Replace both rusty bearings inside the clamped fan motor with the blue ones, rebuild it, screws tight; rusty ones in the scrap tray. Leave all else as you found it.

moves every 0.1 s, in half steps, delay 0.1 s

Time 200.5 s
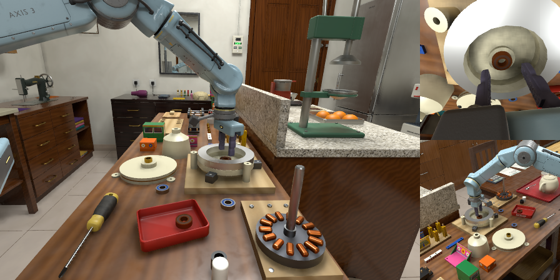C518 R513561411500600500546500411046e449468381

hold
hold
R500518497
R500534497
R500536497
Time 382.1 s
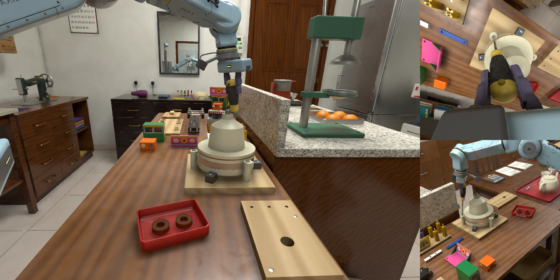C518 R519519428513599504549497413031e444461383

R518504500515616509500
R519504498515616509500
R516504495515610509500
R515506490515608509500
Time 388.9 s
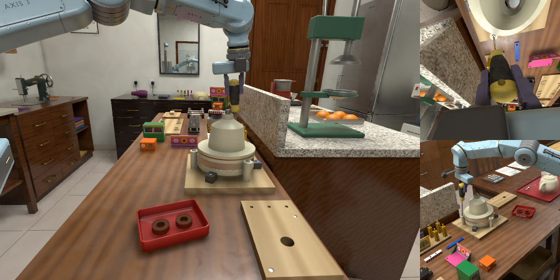C518 R525519423512599512402510517031e443463385

R496496495508566506500
R497486500503522503500
R499482506496466498500
R503488510491422495500
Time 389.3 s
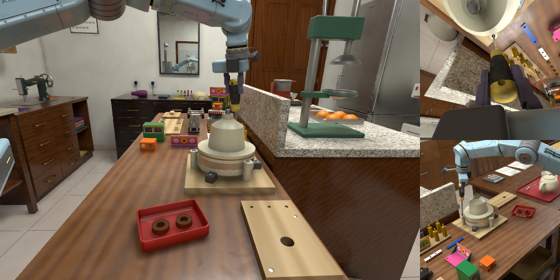C518 R524517422512599512413505550031e442462386

R504498515488402492500
R500500516487398490500
R496498514485398491500
R493500513485396491500
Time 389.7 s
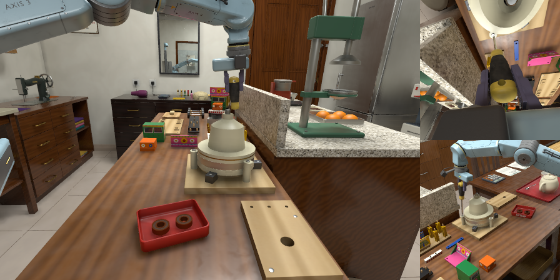C518 R524516425510599510403512480031e446467385

R492502512485394491500
R488498510485394491500
R486500509485394491500
R485502507485392491500
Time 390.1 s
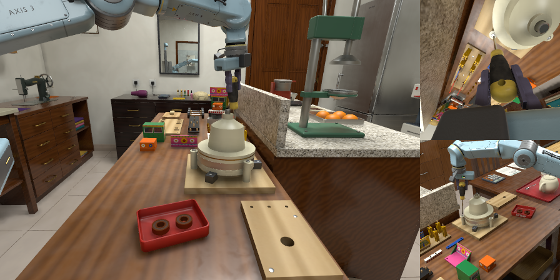C518 R522516428510599507440512421031e446467385

R483502504485388491500
R483502498485386491500
R483502495484384490500
R485500491486384489500
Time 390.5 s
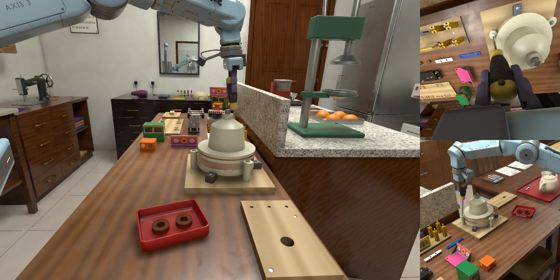C518 R519517428512599504528501404031e443459383

R487502487484382490500
R490502485484384490500
R493502485485386491500
R496500485485392491500
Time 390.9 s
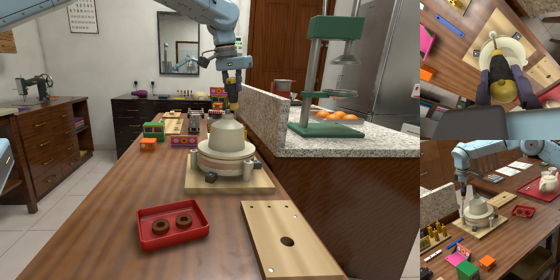C518 R516518426516599505591487461031e442452377

R500500484485392491500
R503500485487394490500
R507500487488396492500
R510500487488398492500
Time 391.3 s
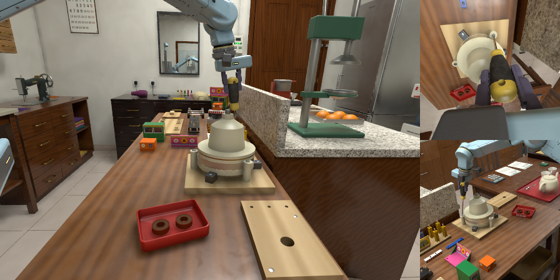C518 R516518423518598507593481531031e443450372

R512500490487400493500
R511498491488406492500
R508498494492434494500
R503500497
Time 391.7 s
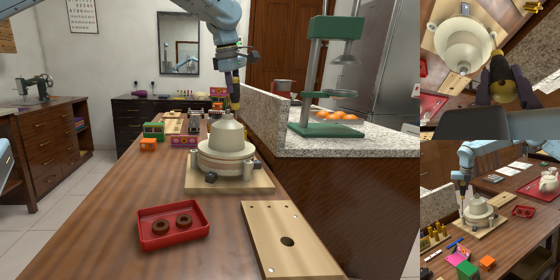C518 R519517421517598510546483587031e446451366

hold
R498500501500500500500
hold
R500500500
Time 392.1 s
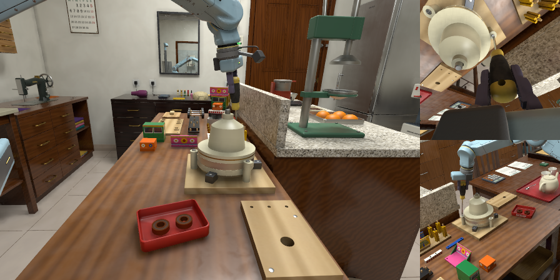C518 R519517420517598511536484592031e447451366

R502508499
R502516499500502500500
R498516501504532502500
R491510505509572505500
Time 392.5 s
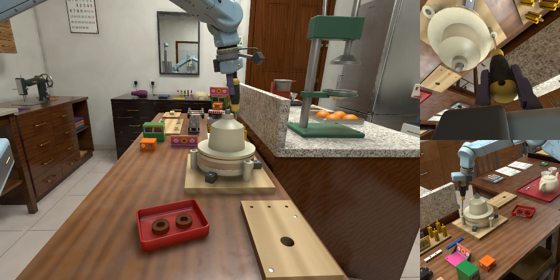C518 R519520420518598511539483591031e447452366

R488506510511594507500
R489506514512600508500
R493506516512602508500
R495506519513608510500
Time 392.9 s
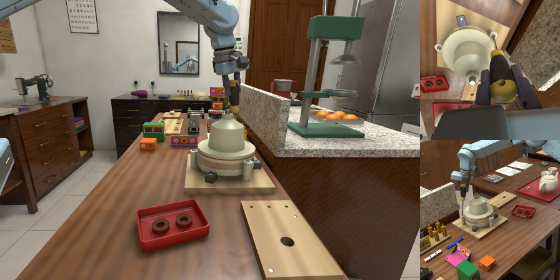C518 R517520422518598508583480552031e444450370

R499504521515612509500
R504504520516616510500
R510504518516618510500
R513502516516618510500
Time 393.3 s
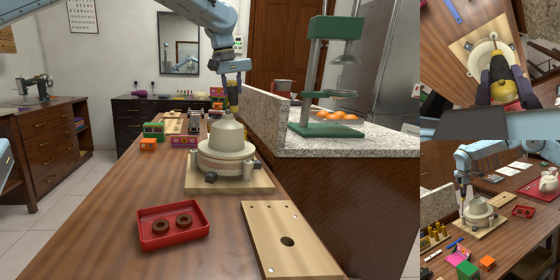C518 R517519426515599504591487461031e442456380

R516502513516618507500
R518502509516620507500
R519502505515616509500
R520502499515616509500
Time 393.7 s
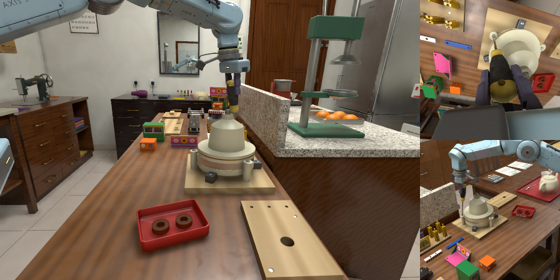C518 R519519429512599505528501404031e444464385

R519504495515614509500
R516504492512612508500
R517504489512610508500
R511506486512606508500
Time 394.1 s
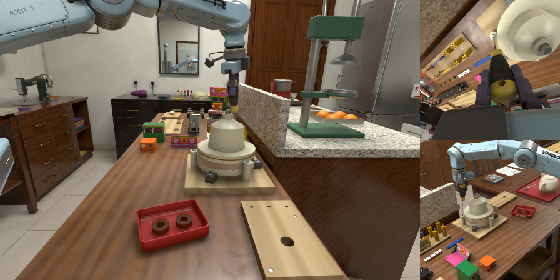C518 R523519428509599508457511411031e446468385

R509506482512606508500
R506506485510606510500
R503506485510604510500
R499506486510604510500
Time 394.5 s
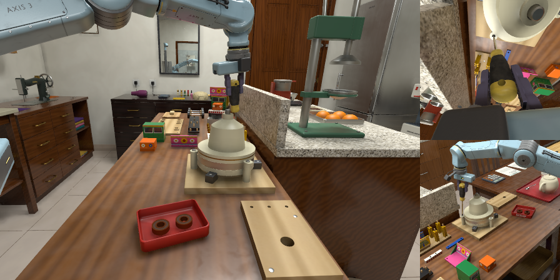C518 R525519425510599512403513478031e445465385

R497506487512602511500e487482503
R497506490512600511500e488484504
R497496493509568508500
R496484498503526503500
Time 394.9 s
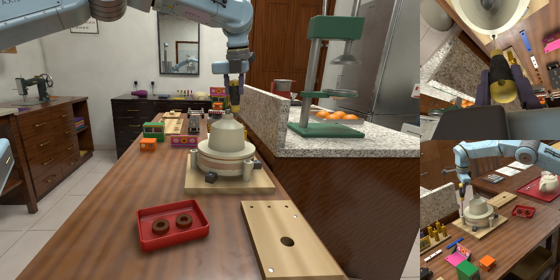C518 R524519422512598513410506543031e443462386

R499482506496470498500
R503488510489424493500
R503498513487404493500
R500500516487400493500
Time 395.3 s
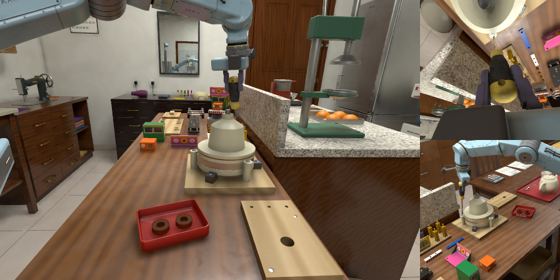C518 R524516424511599512402509519031e444464385

R497500515488398492500
R494500515487394490500
R490500513485394491500
R488500510485394491500
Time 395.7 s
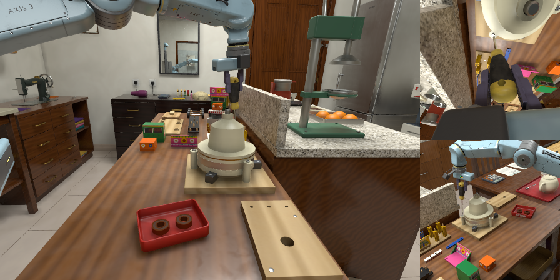C518 R523516427510599509418513445031e446468385

R488502507485392491500
R484498505485394491500
R483500504485392491500
R483502498485388491500
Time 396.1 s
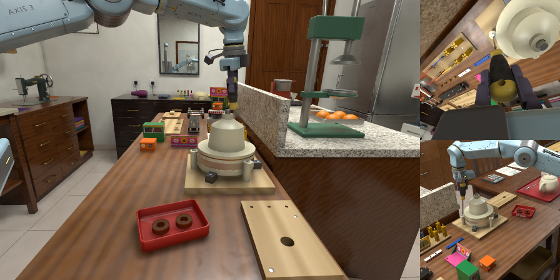C518 R520517428510599505483507402031e444464385

R483502495486382489500
R485502491486382489500
R486502489484384490500
R489502486484382490500
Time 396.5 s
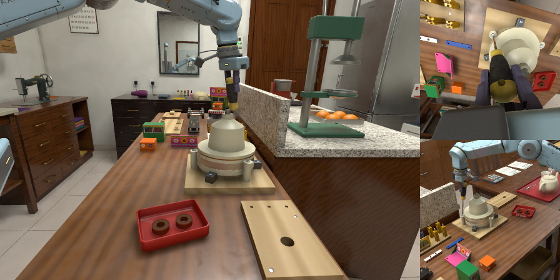C518 R517517427514599504564494424031e442455381

R493500485484386490500
R497500484485390491500
R502502483485390491500
R503502485487394490500
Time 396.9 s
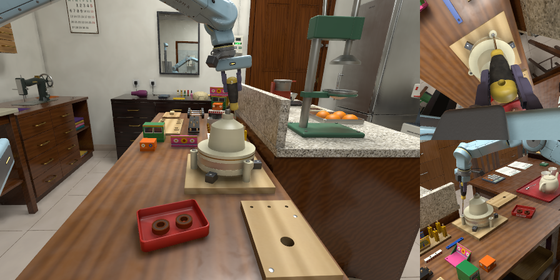C518 R516518424517598505599483499031e442451374

R506498485487398490500
R507498487487400493500
R511500488487400493500
R512500493488402492500
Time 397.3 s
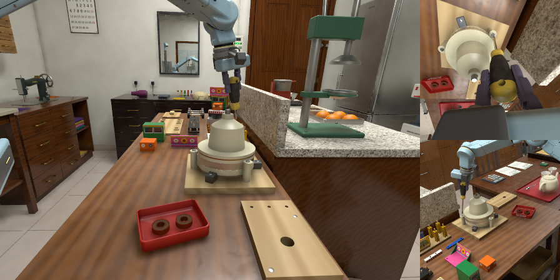C518 R517518421518598508570481569031e445450368

R509498495492430494500
R503498497496470498500
R502500499
hold
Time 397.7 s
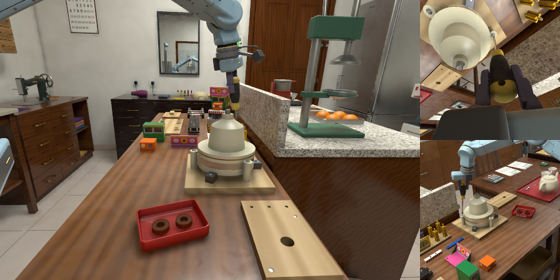C518 R519517420518598510535484592031e447451365

hold
R501508502
R503518503500502500500
R498518504504530502500
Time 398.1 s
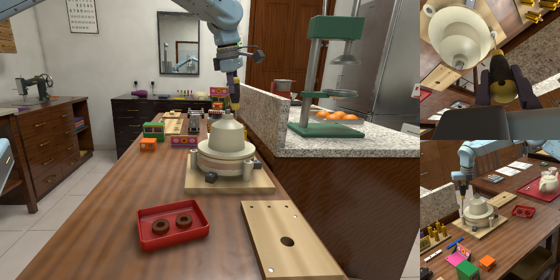C518 R519519420518598510536484592031e448452366

R492510506509568505500
R488508510512592506500
R489508514512602508500
R491508518513604507500
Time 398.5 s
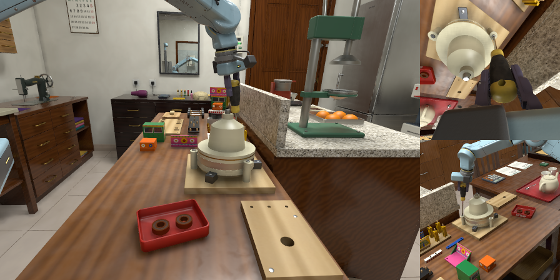C518 R517520422519598508577480561031e444451371

R496506521515606509500
R501506523516610510500
R505506522516614510500
R509504521518618509500
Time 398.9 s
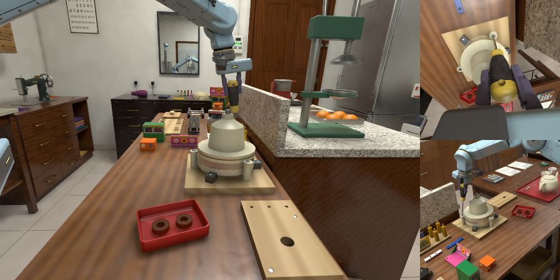C518 R516520425517598504599483496031e443453377

R514504517518616509500
R516504513518618509500
R519504510516620507500
R521504506516620507500
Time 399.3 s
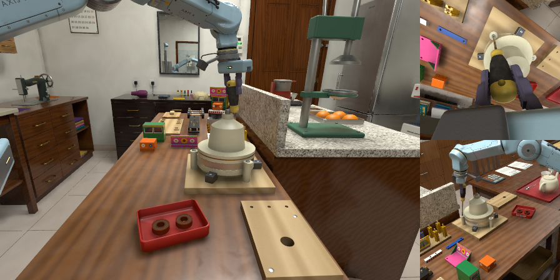C518 R518519428512599503561495421031e443460383

R521504501516618507500
R522504495516616507500
R519506492513612507500
R517506489513610507500
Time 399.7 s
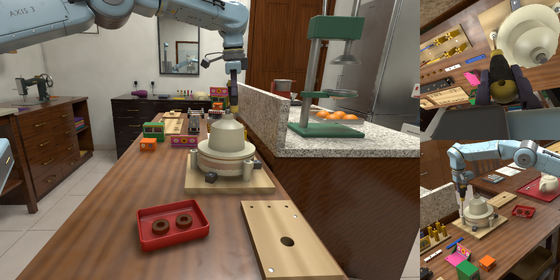C518 R522519428509599506478508403031e446468385

R514506486512608508500
R511506486512606508500
R507508484512604508500
R503508485512604508500
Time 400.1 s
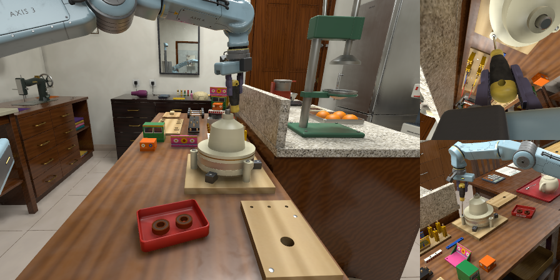C518 R525519426509599511411513457031e446467384

R501508486510604510500
R498508488512602511500
R497508490513604510500
R497498493509572508500
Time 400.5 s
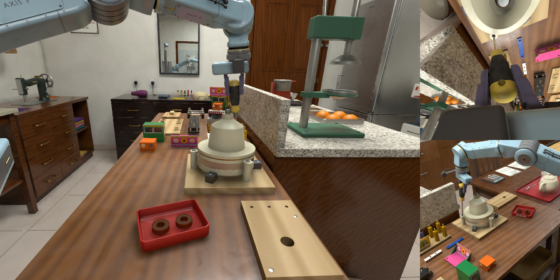C518 R525519423512598513403508524031e444464385

R499486498
R499482506499476498500
R500488510492430494500
R503498513488406492500
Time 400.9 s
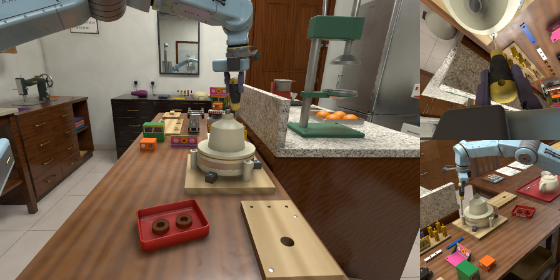C518 R524517423512598513411505546031e442462386

R501500514485398491500
R497498515485396491500
R494498515485398491500
R493500513485398491500
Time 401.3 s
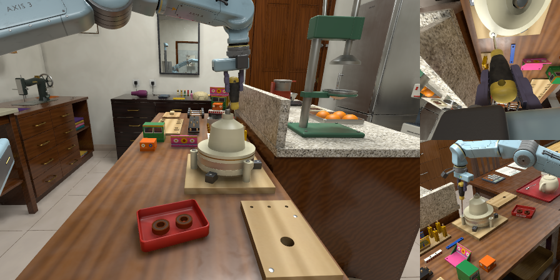C518 R524517426510599511404512474031e446467385

R489500512487398490500
R486502509487394490500
R484500505485392491500
R483500504485392491500
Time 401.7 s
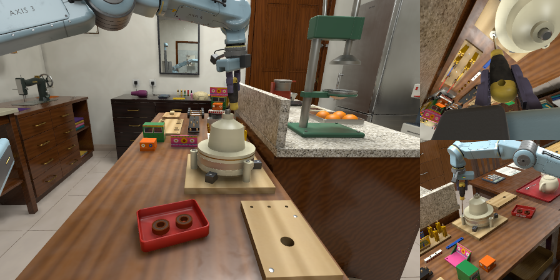C518 R522517428510599507460510409031e445466385

R483502501484386490500
R483502495484384490500
R484502493484384490500
R486502489484384490500
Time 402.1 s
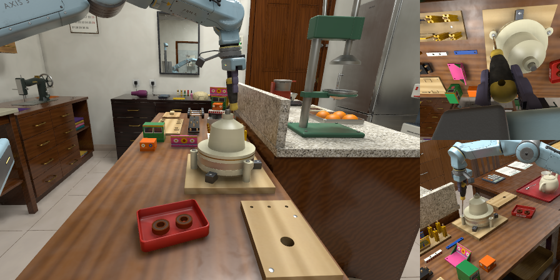C518 R519517428512599504533500406031e443460384

R490502485484384490500
R492502484484384490500
R495502484485388491500
R500500484485390491500
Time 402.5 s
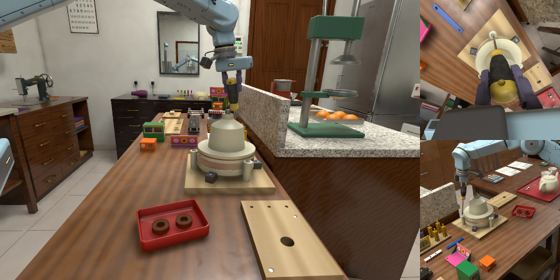C518 R516518425516599504592487464031e441453379

R505500483485394491500
R506500485487396490500
R507498487488398492500
R510498490487398493500
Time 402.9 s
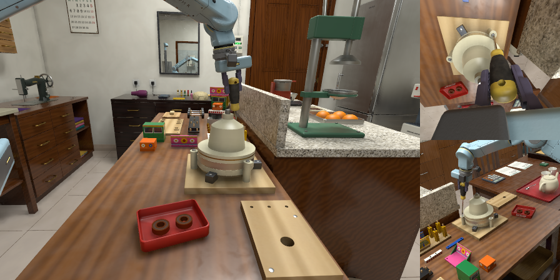C518 R517518422518598507588481543031e443450372

R512500493487402493500
R511500494491426492500
R506498495496462495500
hold
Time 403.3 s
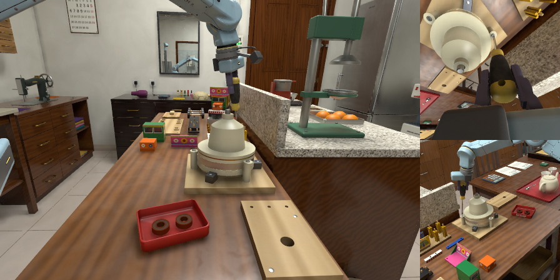C518 R519518420518598510540483590031e446451366

hold
hold
R500510500
R498520501501506502500
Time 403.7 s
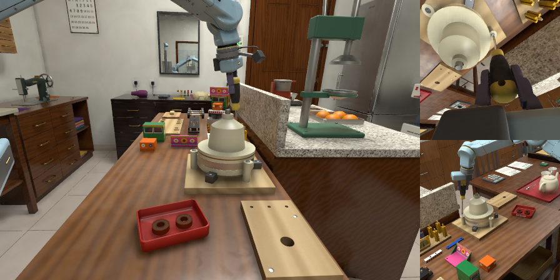C518 R519518420518598511536483592031e447451366

R495518504505540503500e501504504
R489510506509576505500
R486508511511594507500
R489506514512596508500
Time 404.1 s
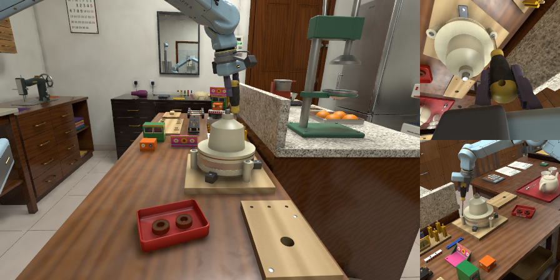C518 R517520421519598509567480571031e446451367

R491506518513596510500
R495506519513596510500
R499506521513598510500
R502504519515598509500
